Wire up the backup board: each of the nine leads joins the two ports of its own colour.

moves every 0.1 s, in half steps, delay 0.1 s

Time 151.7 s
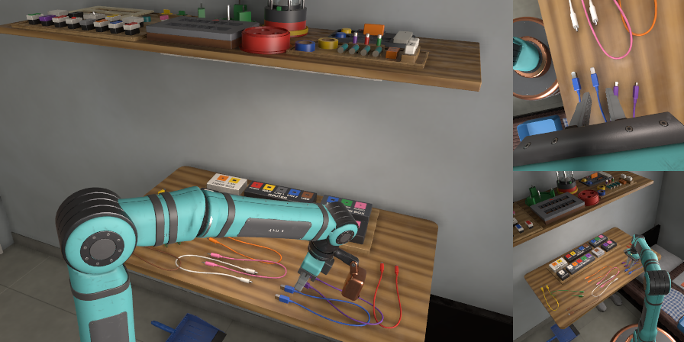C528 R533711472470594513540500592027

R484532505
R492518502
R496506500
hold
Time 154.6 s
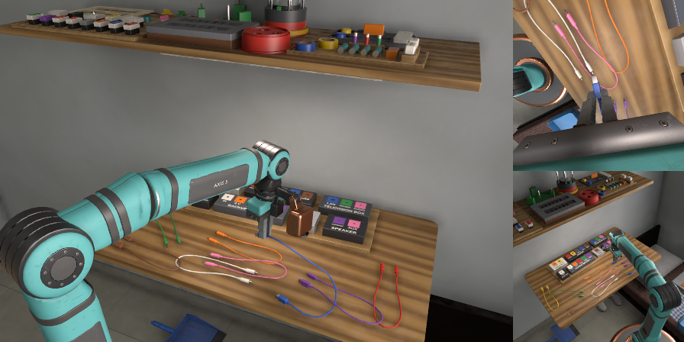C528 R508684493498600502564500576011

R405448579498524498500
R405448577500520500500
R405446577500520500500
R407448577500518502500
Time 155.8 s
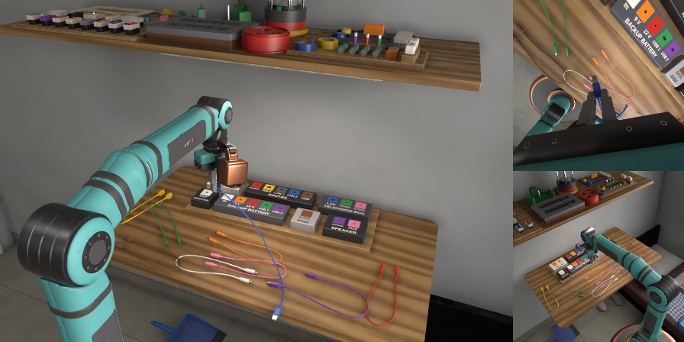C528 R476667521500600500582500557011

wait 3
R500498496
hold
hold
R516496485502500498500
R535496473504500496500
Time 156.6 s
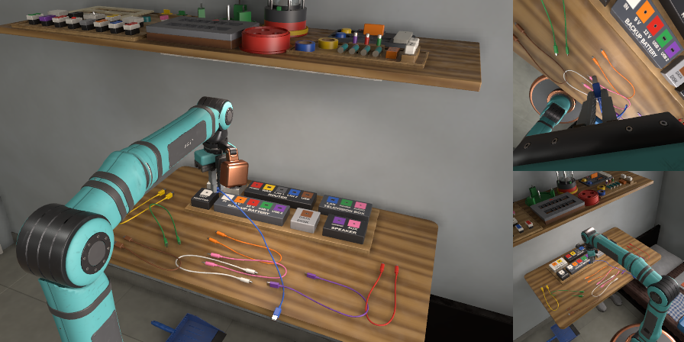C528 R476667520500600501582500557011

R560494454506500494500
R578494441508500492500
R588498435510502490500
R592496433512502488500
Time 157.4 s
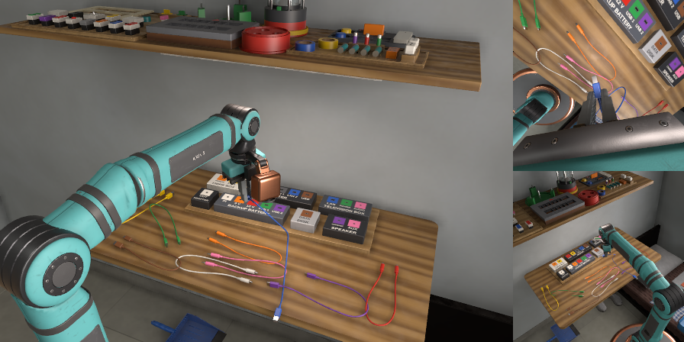C528 R502659502510599511582485556011

R568350448512500488500
R562362452512500488500
R557368458512500488500
R551360462512500488500
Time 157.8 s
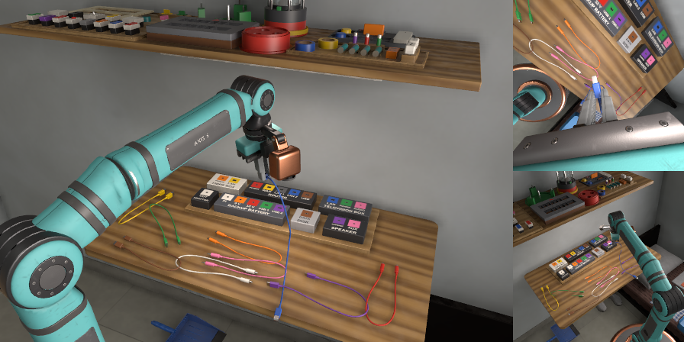C528 R512639495516597516581478555011

R547336466510500488500
R539314469510500488500
R531290475508500490500
R521288481
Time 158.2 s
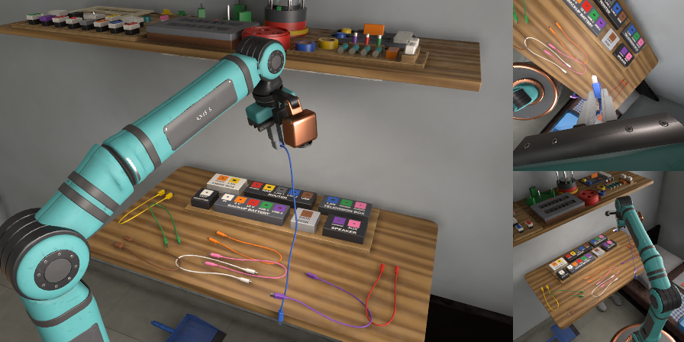C528 R520608489523595522578469553011

R512342490504500496500
R506414496
R500470498
hold
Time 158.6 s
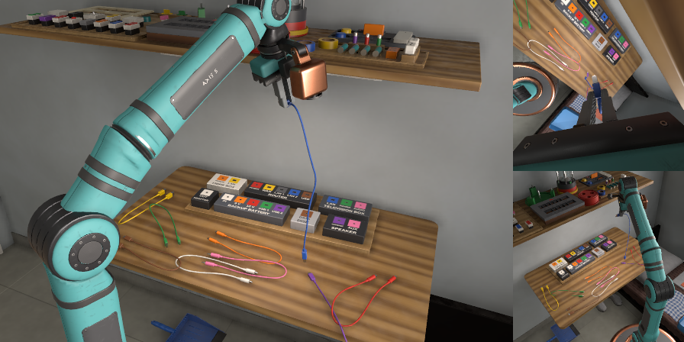C528 R522588488524594524578466553011

R496498498
hold
hold
R498498498
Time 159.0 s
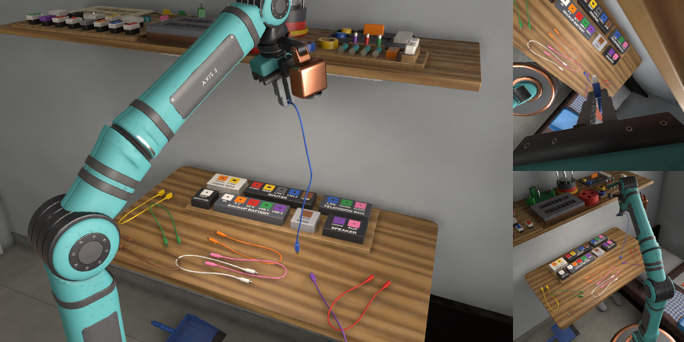C528 R522588488524594524578466553011

hold
hold
hold
hold
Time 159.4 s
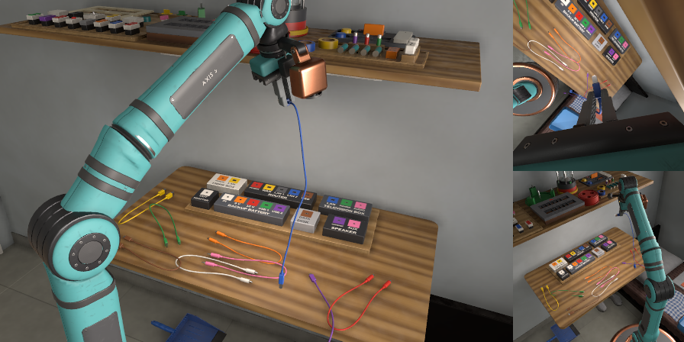C528 R522588488524594524578466553011

hold
hold
hold
hold
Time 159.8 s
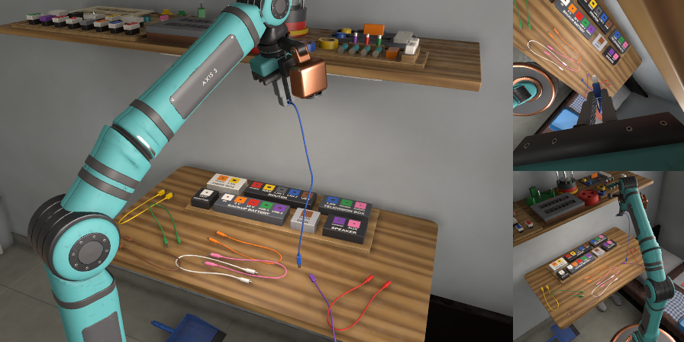C528 R522588488524594524578466553011

hold
hold
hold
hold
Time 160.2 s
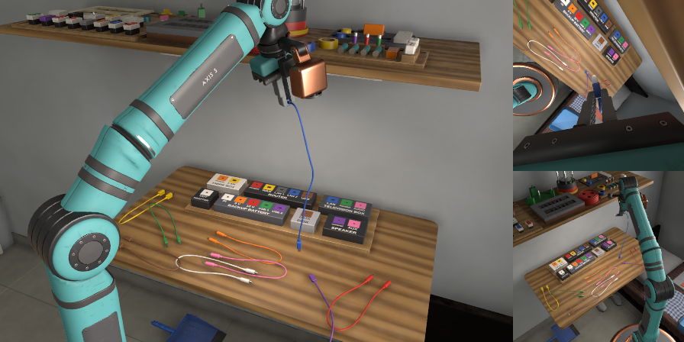C528 R522588488524594524578466553011

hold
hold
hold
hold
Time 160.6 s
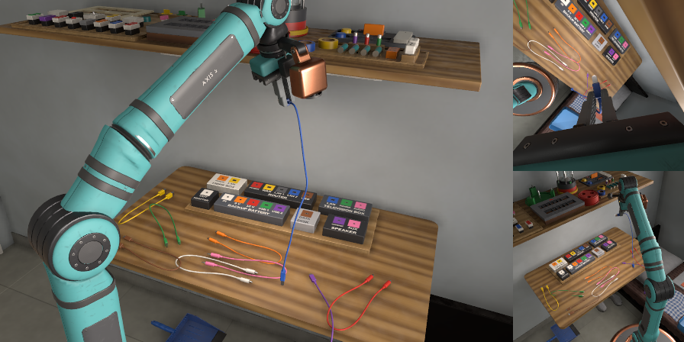C528 R522588488524594524578466553011

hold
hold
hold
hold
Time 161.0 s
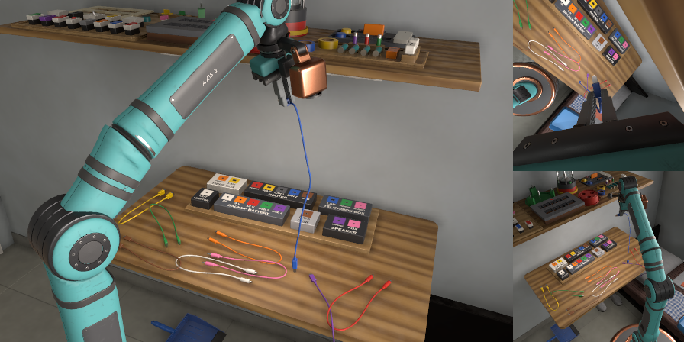C528 R522588488524594524578466553011

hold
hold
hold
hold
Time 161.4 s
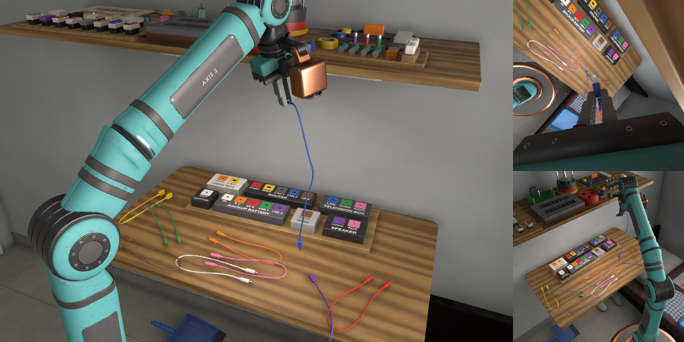C528 R522588488524594524578466553011

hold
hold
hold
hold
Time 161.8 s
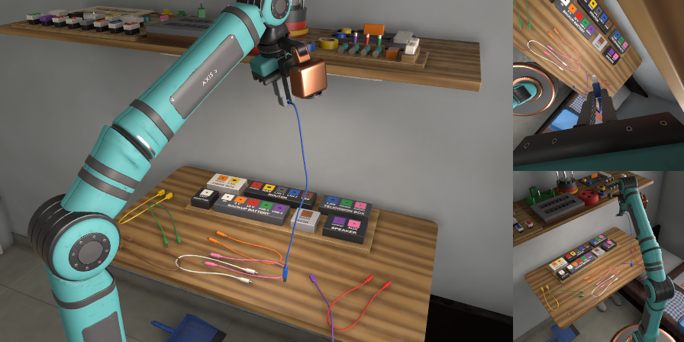C528 R522588488524594524578466553011

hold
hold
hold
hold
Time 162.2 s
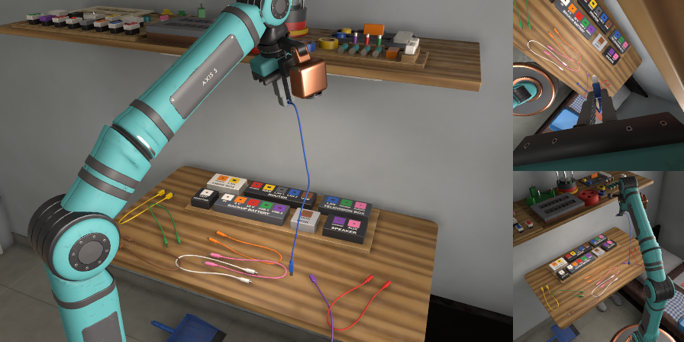C528 R522588488524594524578466553011

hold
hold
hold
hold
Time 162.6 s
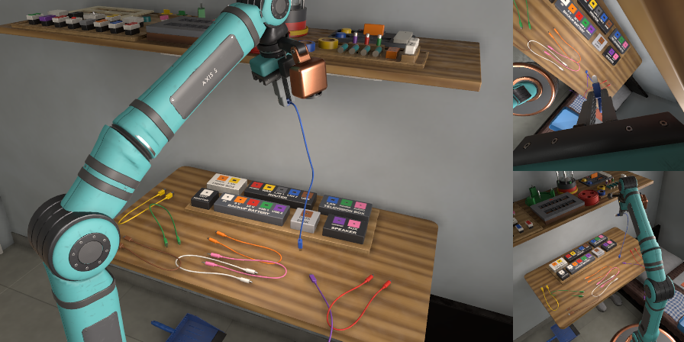C528 R522588488524594524578466553011

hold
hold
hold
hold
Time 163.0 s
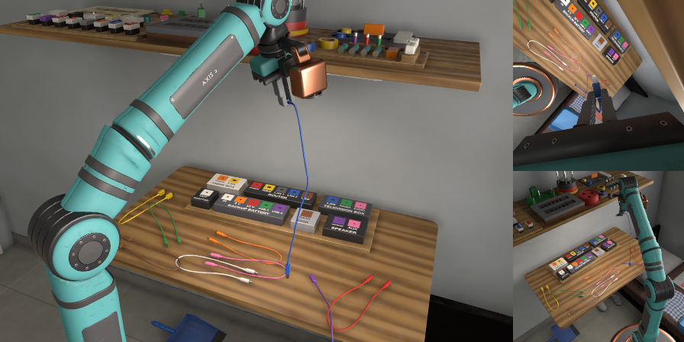C528 R522588488524594524578466553011

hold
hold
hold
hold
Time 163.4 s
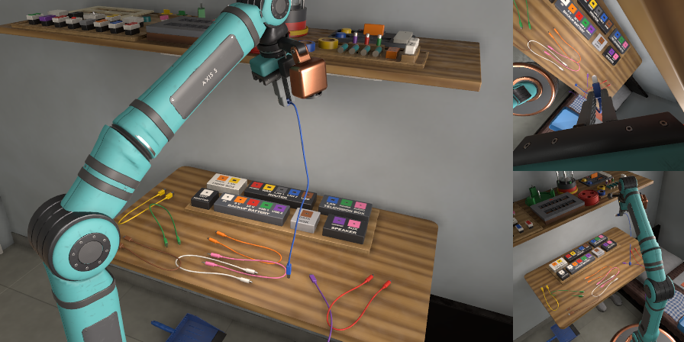C528 R522588488524594524578466553011

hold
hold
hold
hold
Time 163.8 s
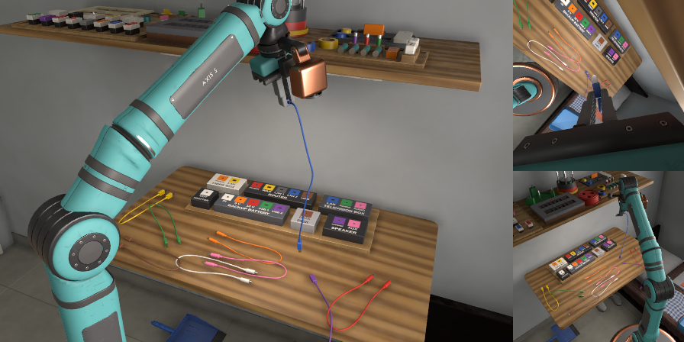C528 R522588488524594524578466553011

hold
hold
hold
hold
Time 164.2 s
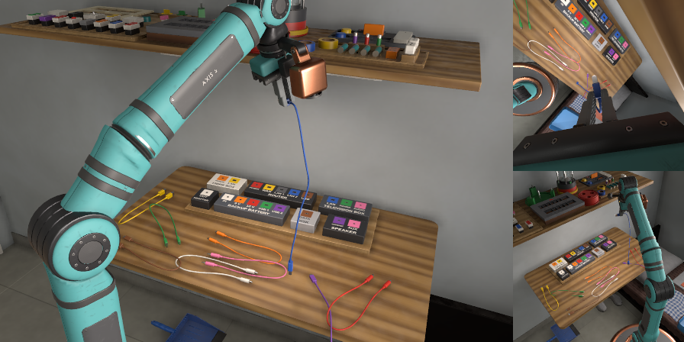C528 R522588488524594524578466553011

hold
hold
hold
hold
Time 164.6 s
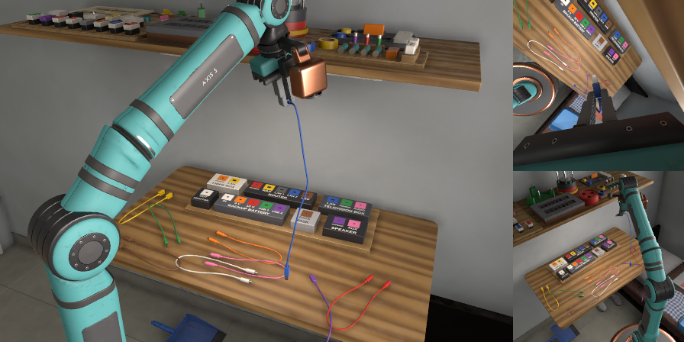C528 R522588488524594524578466553011

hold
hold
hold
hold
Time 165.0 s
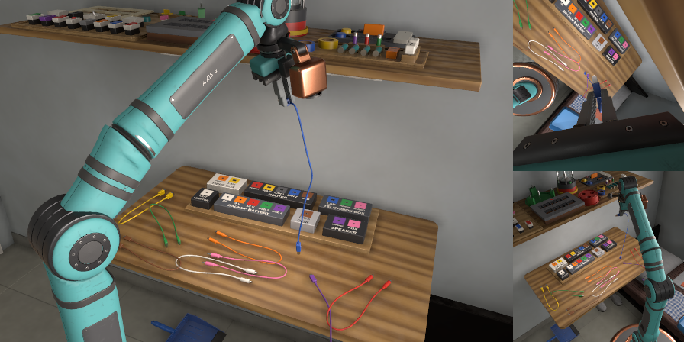C528 R522588488524594524578466553011

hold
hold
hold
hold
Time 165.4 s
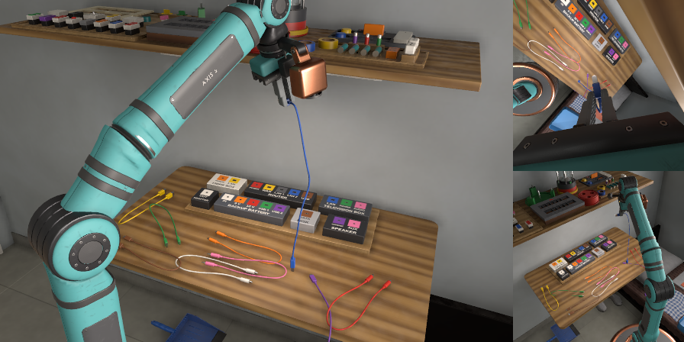C528 R522588488524594524578466553011

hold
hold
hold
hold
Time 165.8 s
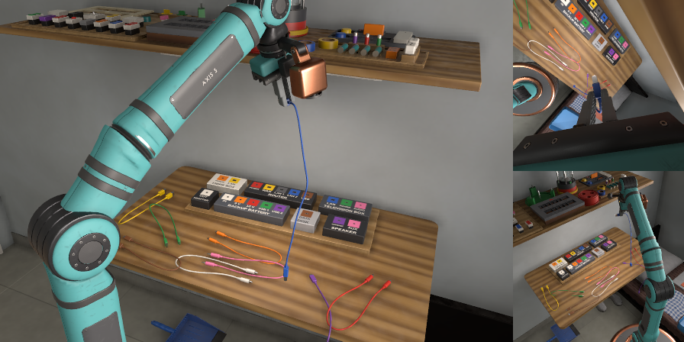C528 R522588488524594524578466553011

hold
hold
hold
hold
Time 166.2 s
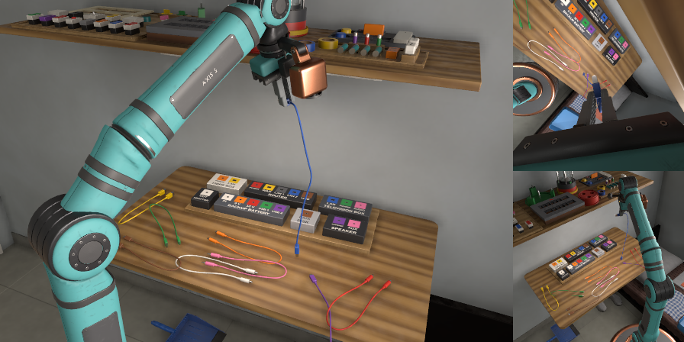C528 R522588488524594524578466553011

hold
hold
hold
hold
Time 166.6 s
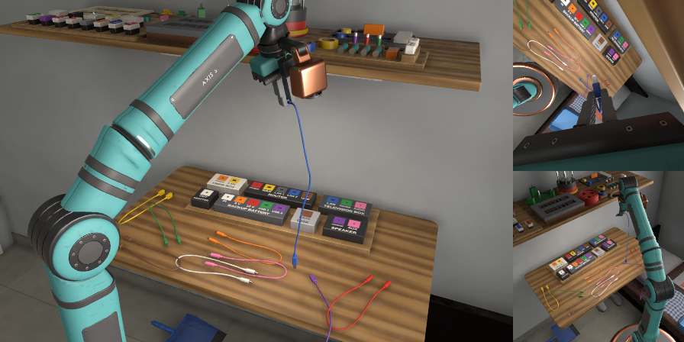C528 R522588488524594524578466553011

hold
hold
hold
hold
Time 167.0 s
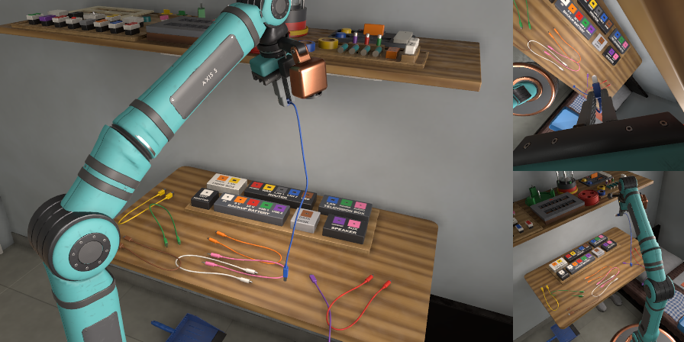C528 R522588488524594524578466553011

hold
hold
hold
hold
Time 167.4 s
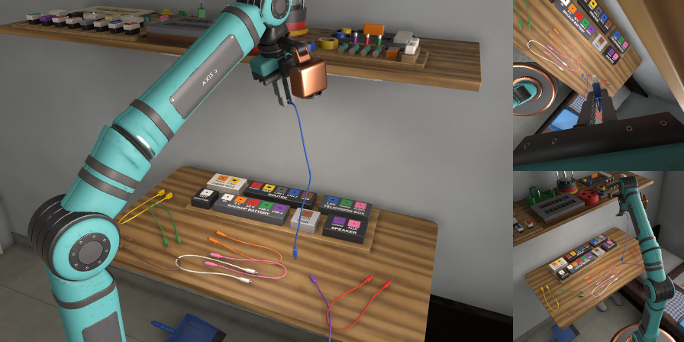C528 R522588488524594524578466553011

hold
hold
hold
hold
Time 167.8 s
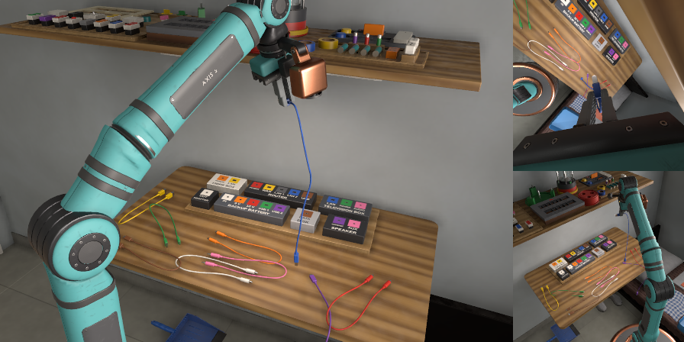C528 R522588488524594524578466553011

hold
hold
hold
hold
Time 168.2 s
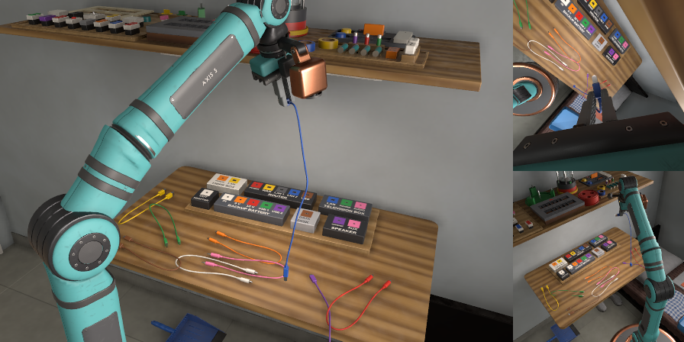C528 R522588488524594524578466553011

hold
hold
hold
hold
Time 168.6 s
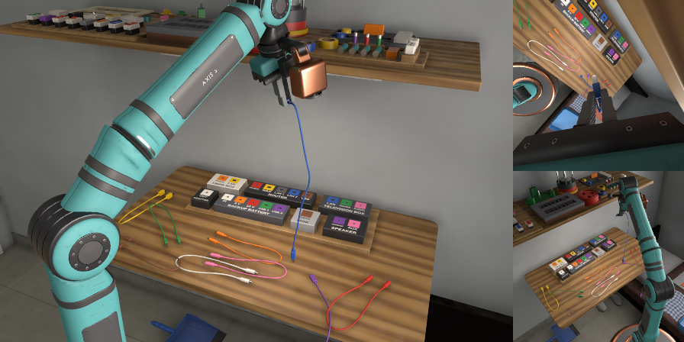C528 R522588488524594524578466553011

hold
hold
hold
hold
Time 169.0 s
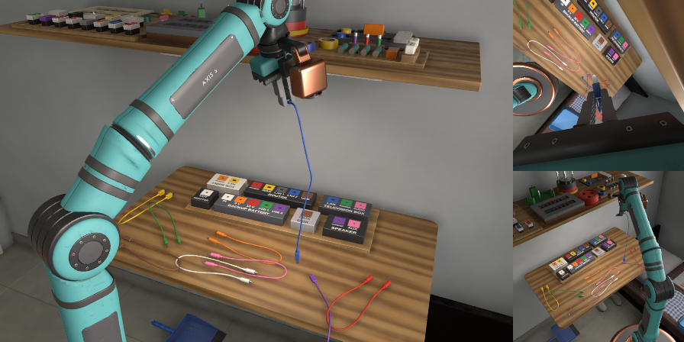C528 R522588488524594524578466553011

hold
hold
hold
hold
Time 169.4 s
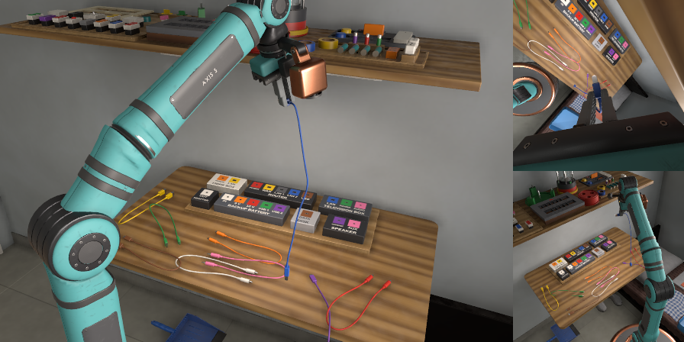C528 R522588488524594524578466553011

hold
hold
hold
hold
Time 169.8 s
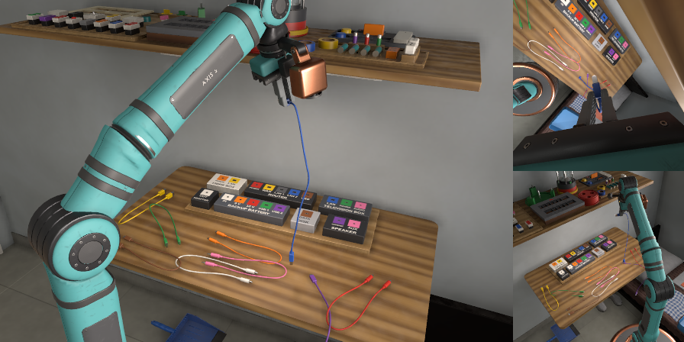C528 R522588488524594524578466553011

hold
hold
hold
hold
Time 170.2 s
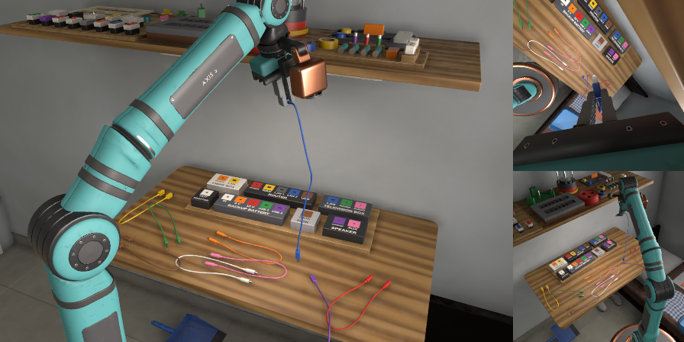C528 R522588488524594524578466553011

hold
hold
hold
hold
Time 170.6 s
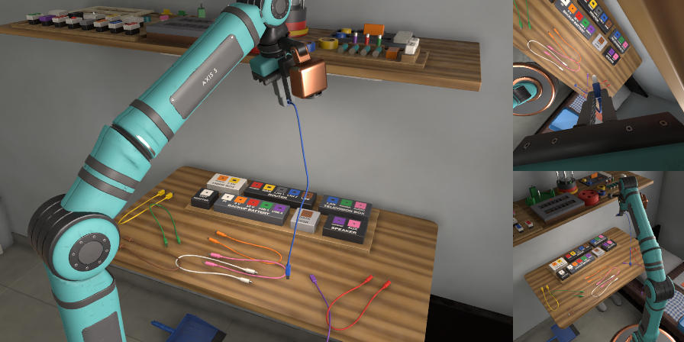C528 R522588488524594524578466553011

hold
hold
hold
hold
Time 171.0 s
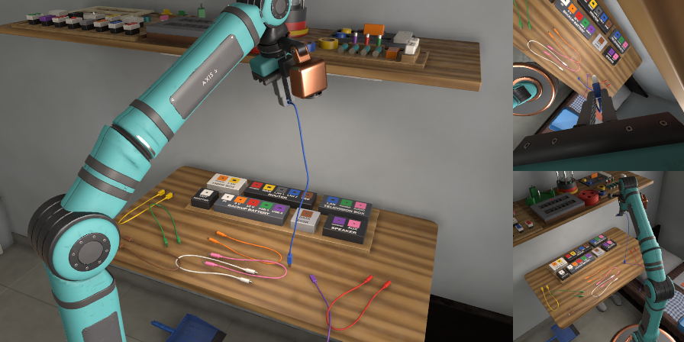C528 R522588488524594524578466553011

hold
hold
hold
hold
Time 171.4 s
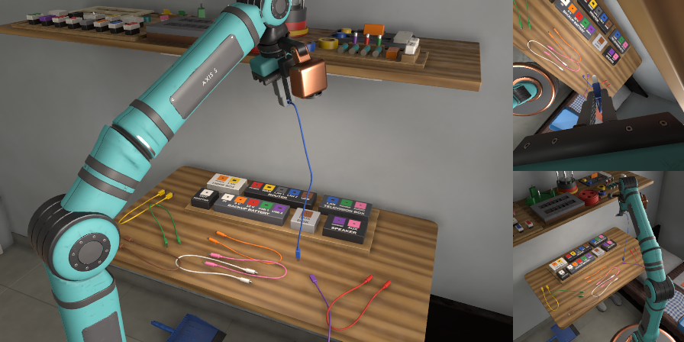C528 R522588488524594524578466553011

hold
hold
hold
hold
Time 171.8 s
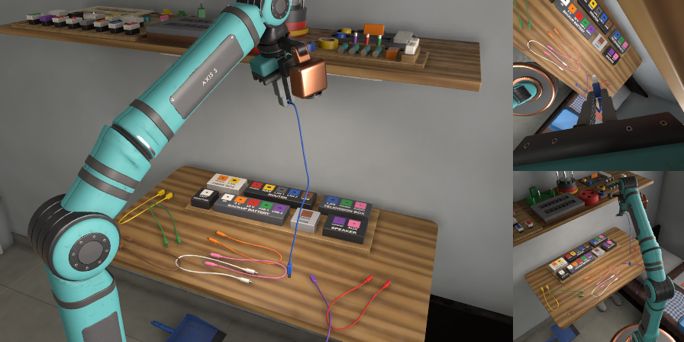C528 R522588488524594524578466553011

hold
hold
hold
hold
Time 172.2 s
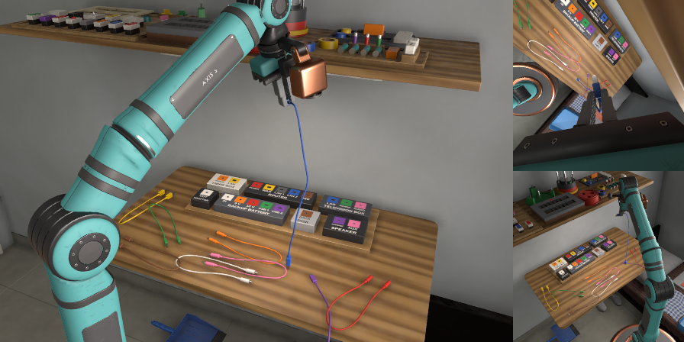C528 R522588488524594524578466553011

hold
R472528507500500500508
R449566518
R421616527498504502500
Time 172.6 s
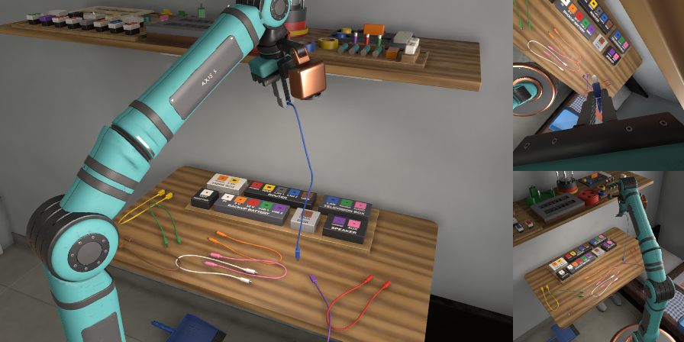C528 R520590488524594524578467553011

R415654529496510504500
R437684522492520508500
R466694511490526512500
R492672502489532516500
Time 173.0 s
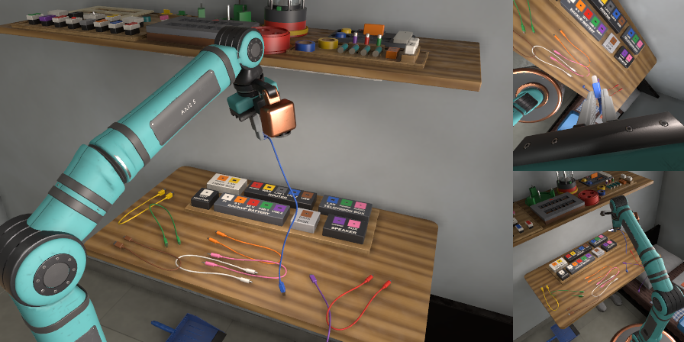C528 R508615493524595520582470548011

R506640498489534518500
R510612496489536518500
R512604496489536518500
R510610496491536520500
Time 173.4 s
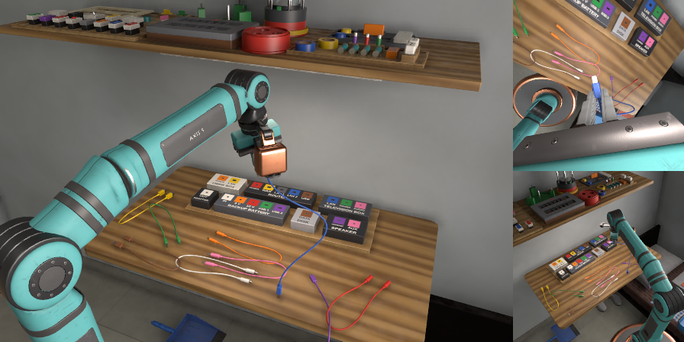C528 R509642493516598509594482530011

R510618496491536520500
R506620498491534520500
R502608500489534518500
R492572504486528514500
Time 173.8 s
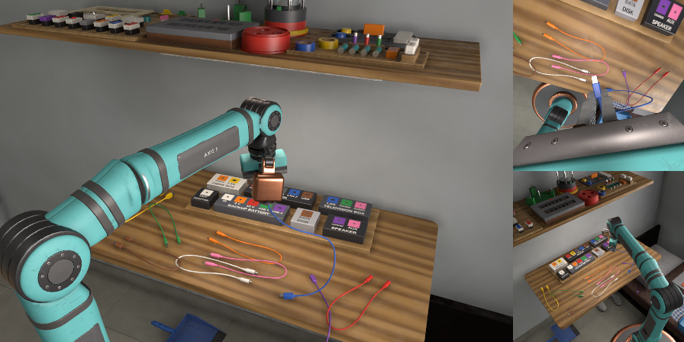C528 R511661493505600501599495511011

R482530509484522511500
R480494511486514506500
R480476511488510502500
R487472518486510500500
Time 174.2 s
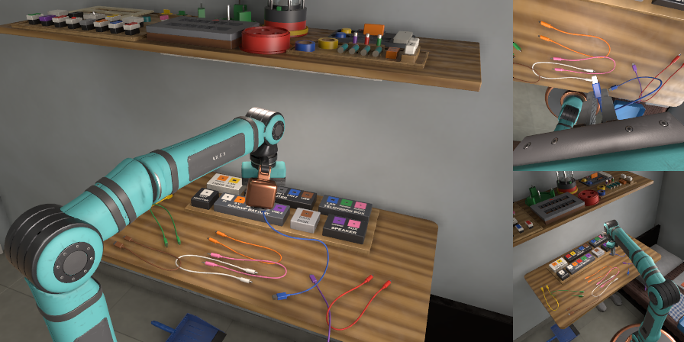C528 R508664495500600493600500501011

R495482530484512501500
R518516547484516503500
R544556561486522502500
R566588570488524502500
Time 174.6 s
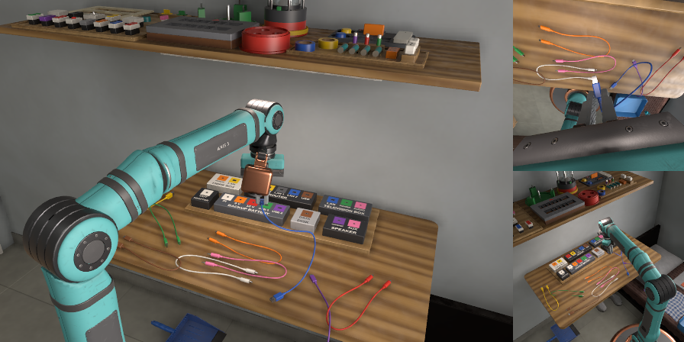C528 R509664500499599485600500494011

R577606573488528500500
R581612575488528500500
R581612575488528502500
R579612577488526502500
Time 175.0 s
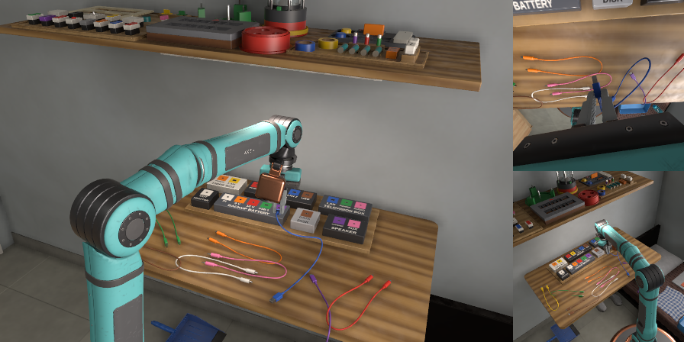C528 R522681512495598478598500478011

R575610577484524505500
R559600574480516505500
R542582567478510507500
R524554551482504507500
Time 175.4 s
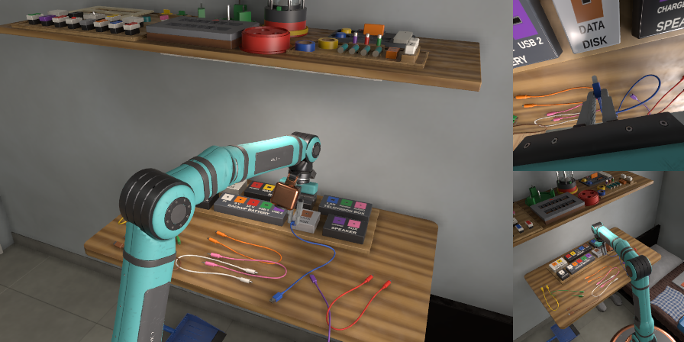C528 R534699525489595470594500466011

R513526538
R511500530
R509486528
R509484528
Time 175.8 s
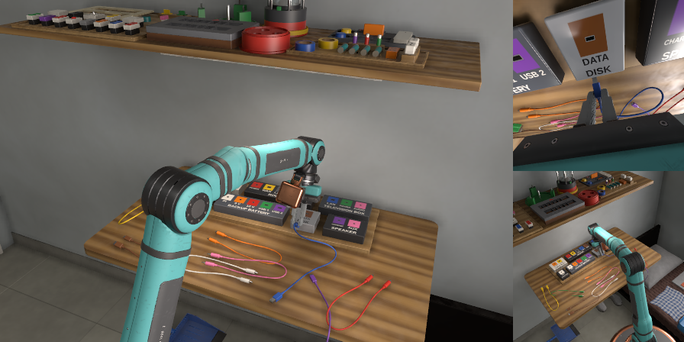C528 R536703532486592464594500465012

R509488528502500500508
R509488528
R509490528
R504490514
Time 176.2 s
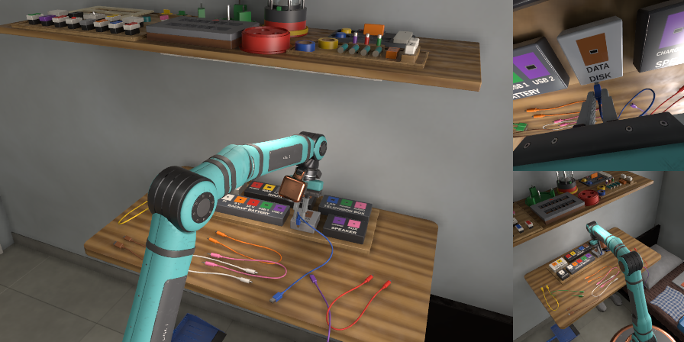C528 R538702537486592464594501465012

R500486500
R496472490
R496458490
R496464494
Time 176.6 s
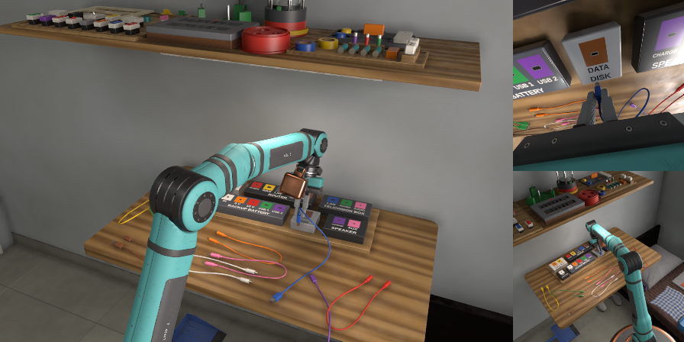C528 R538699537486593465594501465011

hold
hold
hold
hold
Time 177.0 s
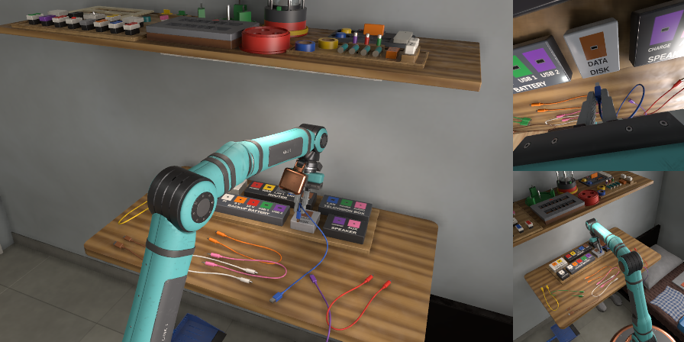C528 R538696537486593465594501465011

hold
hold
hold
hold
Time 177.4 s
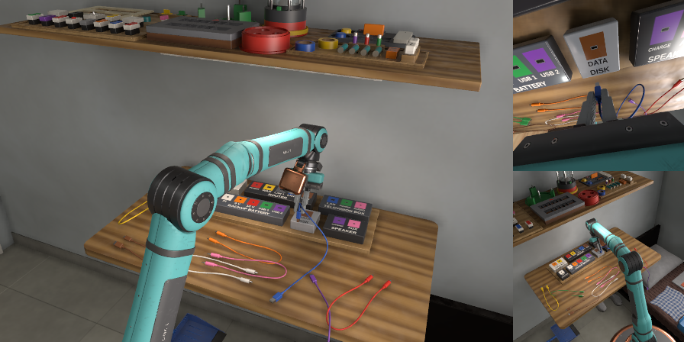C528 R538696537486593465594501465011

hold
hold
hold
hold
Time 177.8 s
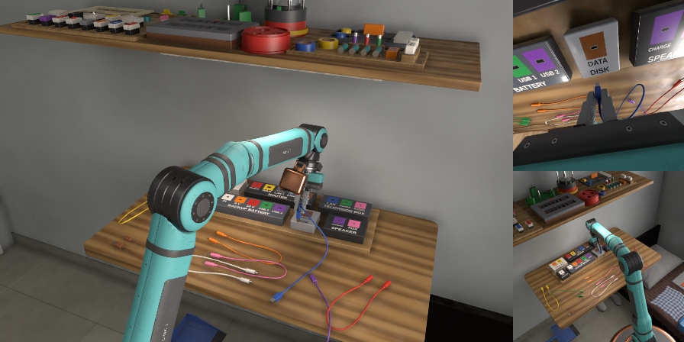C528 R538696537486593465594501465011

hold
hold
R498490502510484496490
R498484506520464493500
